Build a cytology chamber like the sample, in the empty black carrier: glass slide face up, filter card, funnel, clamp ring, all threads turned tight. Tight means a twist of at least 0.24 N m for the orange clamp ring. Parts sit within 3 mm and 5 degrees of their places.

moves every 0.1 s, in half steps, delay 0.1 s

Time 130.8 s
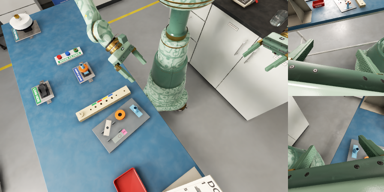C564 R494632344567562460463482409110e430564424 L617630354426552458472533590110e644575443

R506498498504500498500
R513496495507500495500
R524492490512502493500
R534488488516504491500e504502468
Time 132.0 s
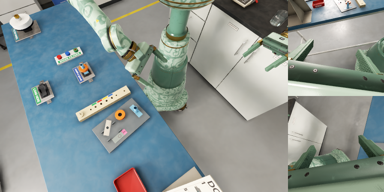C564 R515624334570570485452530418110e435563399 L617631354426552458472533590110e644575443

R514470466541524520500e515458418
R502470462539530525500e515450418
R489468457533536532500e514442420
R473464451528542536500e515436427
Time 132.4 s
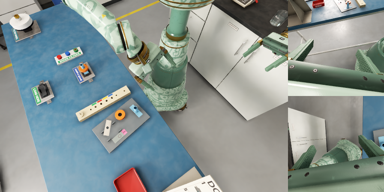C564 R517618327555583494431542441110e438554382 L617630354426552458472533590110e644575443

R459458443523550538500e515426431
R449452439514556540500e513420438
R439446437506560541500e513418447
R432438435498564538500e512418456
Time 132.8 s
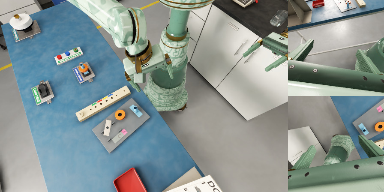C564 R507608314527596491405524478110e441539367 L617630353426552458472533590110e644575443

R427430435492566534500e511416463
R424424438487564531500e508416473
R423422441483562527500e509422479
R428422448480560524500e509428485
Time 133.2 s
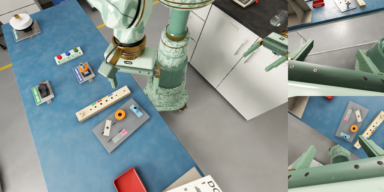C564 R491593301495598479403501526110e443521359 L617630353426552458472533590110e644575443

R432424457478554520500e507436491
R440428465476548516500e507444495
R449436471479540511500e504454498
R460448478482532510500e503464501
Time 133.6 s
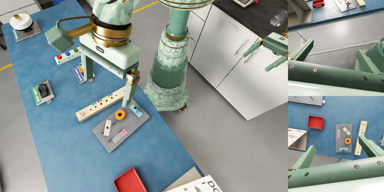C564 R477577292472591469421497562110e444507357 L617630354426552458472533590110e644575443

R468460485486524508500e504468500
R481472491491514504500
R492486497496506502500
hold
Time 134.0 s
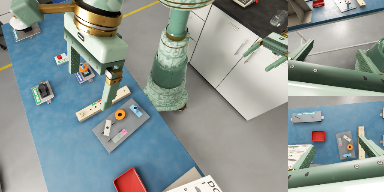C564 R471569289464587466432500573110e444500357 L617630353426552458472533590110e644575443

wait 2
R500502500
R500506500 L500504500e506502500
R501512502e498518501 L500512500e513506499
R501520502e498526501 L501520502e515512500
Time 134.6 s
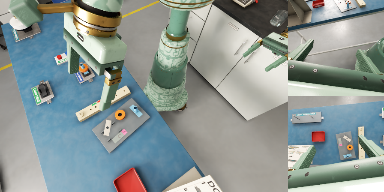C564 R471570289464587466432500573110e444501357 L617631353426552458472533590110e644575443

R500524500e498532501 L501524502e513518501
R498530501e498538501 L500530500e513524499
R498538501e498542501 L500536500e513530499
R500544500e499548498 L500544500e510536498
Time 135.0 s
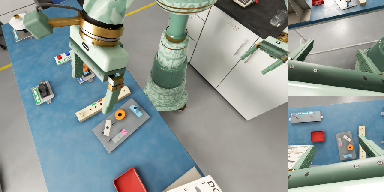C564 R471576289464587466432500573110e444507357 L617636354426552458472533590110e647579443

R500546500e499550498 L498548501e507538497
R500550500e499552498 L500550500e507538495
R501548502e499548498 L501546502e506538498
R501544502e499546498 L501544502e506538498
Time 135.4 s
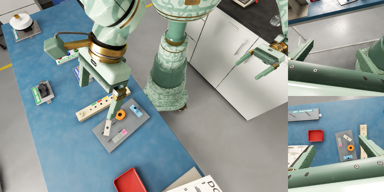C564 R471586289464587466432500573110e443518357 L617647353426552458472533590110e649587442

R500542500e497546499 L500542500e506538500
R500540500e497544499 L500538500e506538500
R500540500e497544499 L500540500e506538500
R500540500e497544499 L501542502e506538500
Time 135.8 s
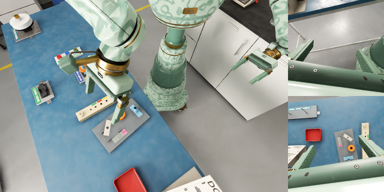C564 R471596289464587466432500573110e443528357 L617656354426552458472533590110e650596442

R500542500e497546499 L501542502e506538498
R500540500e497544499 L500540500e504536498
R499538503e497540499 L498538501e504536498
R499540503e497542497 L498540501e504536498
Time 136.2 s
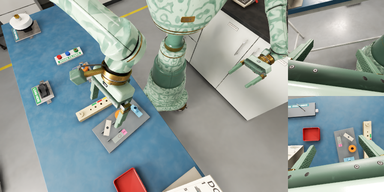C564 R471606289464587466432500573110e442540356 L618667354426552458472533590110e652606441

R500542500e498544496 L501542502e504538498
R500540500e498542496 L502540499e504538498
R500538500e497542497 L500538500e506536500
R500538500e497542497 L500538500e506536500
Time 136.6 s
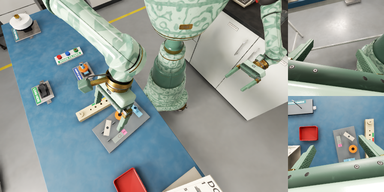C564 R471614289464587466432500573110e442547356 L617675354426552458472533590110e652612441

R500542500e498546496 L501542502e504538498
R500542500e498544496 L499542503e504538498
R499540503e497542497 L498540501e504536498
R499540503e496542495 L500538500e504536498
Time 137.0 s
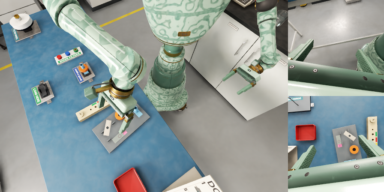C564 R471623288464587466432500573110e441557355 L617684354426552458472533590110e653620441

R500538500e498542494 L500538500e504536498
R500538500e498542494 L500538500e504536498
R500542500e496546495 L500542500e503536497
R498542501e496544495 L501540502e503536497
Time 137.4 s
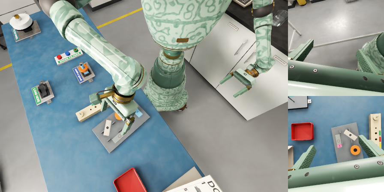C564 R471632289464587466432500573110e440566355 L617692354426552458472533590110e654628440

R498540501e498542494 L501538502e504534498
R500536500e498540494 L500536500e506534498
R503536501e497542493 L500538500e506536498
R500540500e495544493 L500540500e506536498
